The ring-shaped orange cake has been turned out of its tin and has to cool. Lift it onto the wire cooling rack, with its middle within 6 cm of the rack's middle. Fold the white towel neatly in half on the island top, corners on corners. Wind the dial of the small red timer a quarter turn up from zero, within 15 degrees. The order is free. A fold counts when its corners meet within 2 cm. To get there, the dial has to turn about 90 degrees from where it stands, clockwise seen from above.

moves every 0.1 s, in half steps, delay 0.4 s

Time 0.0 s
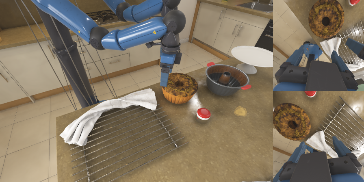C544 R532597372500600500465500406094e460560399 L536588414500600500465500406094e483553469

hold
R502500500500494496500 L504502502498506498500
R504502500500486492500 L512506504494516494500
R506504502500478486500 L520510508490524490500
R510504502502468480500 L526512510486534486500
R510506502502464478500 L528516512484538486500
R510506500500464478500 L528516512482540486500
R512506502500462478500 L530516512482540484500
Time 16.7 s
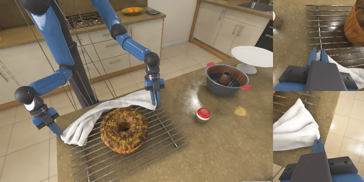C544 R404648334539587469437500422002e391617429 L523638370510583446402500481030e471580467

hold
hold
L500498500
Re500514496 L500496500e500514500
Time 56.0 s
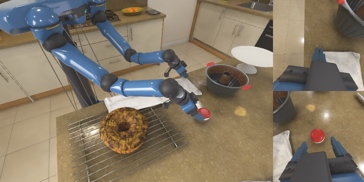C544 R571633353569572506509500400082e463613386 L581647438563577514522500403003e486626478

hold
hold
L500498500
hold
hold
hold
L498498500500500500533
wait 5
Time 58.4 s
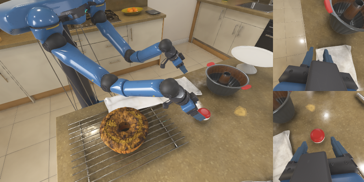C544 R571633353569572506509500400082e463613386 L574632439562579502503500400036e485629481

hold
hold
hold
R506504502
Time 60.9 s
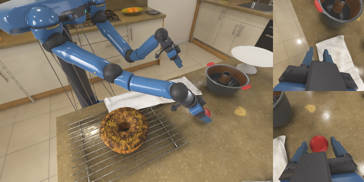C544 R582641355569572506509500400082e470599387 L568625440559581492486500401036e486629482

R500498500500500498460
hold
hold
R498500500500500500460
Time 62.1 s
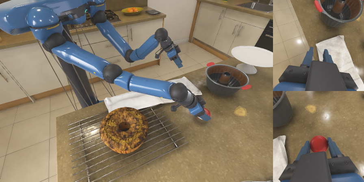C544 R582641355570571507510500400060e469599386 L568625440559580492486500401036e486629482

R500512498500536500500
R500512498500538500500
R500512498500538502500
R500512498502538502500
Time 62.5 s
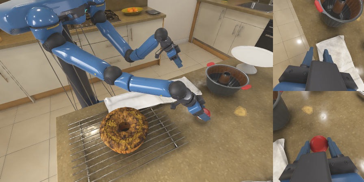C544 R582641355570571496494500400060e469606390 L568625440559580492486500401036e486629482

R500512498502538500500
R500512498500538502500
R500512498502538502500
R498512498502536502500
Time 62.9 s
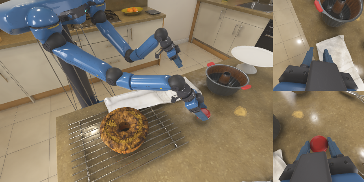C544 R582641354566571476466500406060e469610396 L568624440559580492486500401036e486629482

R500512500502532502500
R500512500502528502500
R500512500502518500500
hold
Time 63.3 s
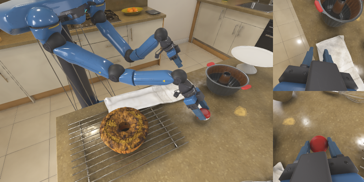C544 R582641354558571460444500417060e471608400 L568624440559580492486500401036e486629482

R500512500502502502500
hold
hold
hold
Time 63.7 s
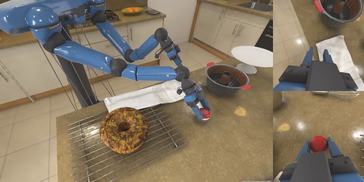C544 R582641354551571451431500428060e475602403 L568624440559580492486500401036e486630482

R500512500502500502519
hold
hold
hold
R500498500
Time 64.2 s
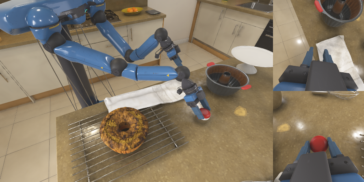C544 R582641354551571451430500428060e475601403 L568624440559580492486500401036e486629482

hold
R498494502500496500500
R500490500500486500500
R500490500500478500500
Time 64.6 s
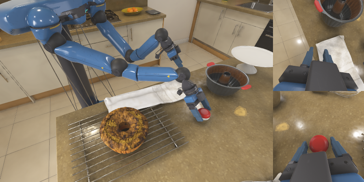C544 R582643354550572451430500428079e475601403 L568625440559581492486500401036e486630482

R502496500500470500500
R502500502500464500500
R500498502500462498500
R500498502500462498500
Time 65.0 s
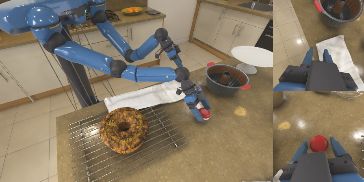C544 R582641354553572455436500424079e474603402 L568625440559581492486500401036e486629482

R500498502500462500500
R500500502500462500500
R500500502500464500500
R500500502500464500500
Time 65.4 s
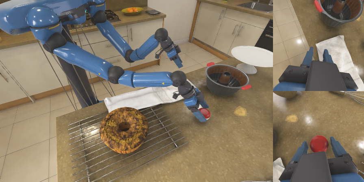C544 R582641354565571473461500408079e470610397 L568625440559581492486500401036e486629482

R500500504500462500500
R498498502500466500500
R498498502500474500500
R498498500502482500500
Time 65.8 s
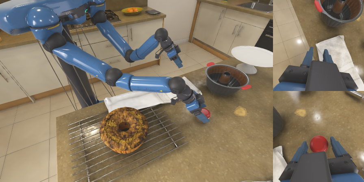C544 R582641355569572492489500401079e468608391 L568625440559581492486500401036e486629482

R500498500
hold
hold
hold
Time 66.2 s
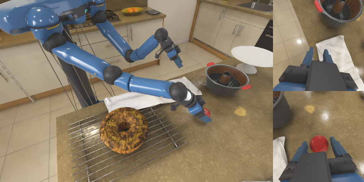C544 R582641355570571505508500400079e469602387 L568625440559581492486500401036e486629482

R498500500498500500460
R498500500500500500460
R500500502500500500460
hold
R500498500500500500460
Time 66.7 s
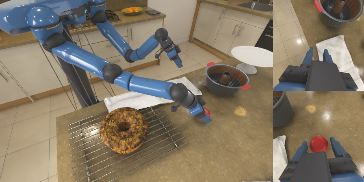C544 R582641355570571507510500400079e469599386 L568625440559581492486500401036e486629482

R500498500500500500490
R500502500500500500490
R500508500500500502490
R498510500500506502500
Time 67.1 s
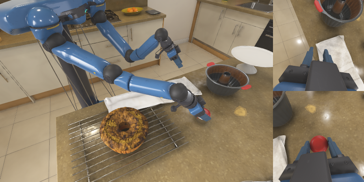C544 R582641355570571507510500400061e469599386 L568625440559581492486500401036e486629482

R498512500500514502500
R500512500500522502500
R500512500500532502500
R500512498500536502500
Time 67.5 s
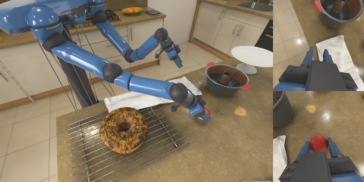C544 R582641355570571506509500400060e470599387 L568624440559580492486500401036e486629482

R500512500500536502500
R500512498500538500500
R500512498500538500500
R500512498500538502500
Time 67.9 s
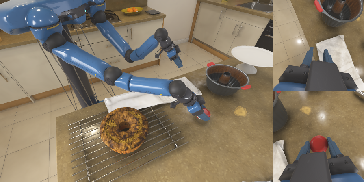C544 R582641355570572495493500400060e469606390 L568625440559580492486500401036e486629482

R500512500500538502500
R500512498502538502500
R500512498502536502500
R498512500500532502500
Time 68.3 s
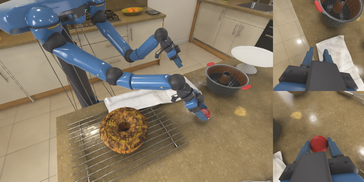C544 R582641354566571476466500406060e469610396 L568624440559580492486500401036e486629482

R498512500500528502500
R498512500502518502500
hold
R500512502502502502500
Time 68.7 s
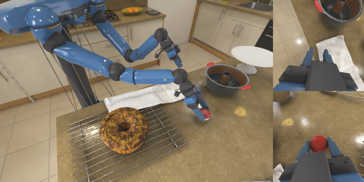C544 R582641354556571458441500419060e473606401 L568624440559580492486500401036e486629482

hold
hold
R500512502500500502533
hold
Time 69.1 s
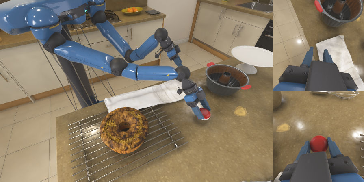C544 R582641354550571451430500428060e475600403 L568624440559580492486500401036e486629482

hold
R500510500
hold
R498496500
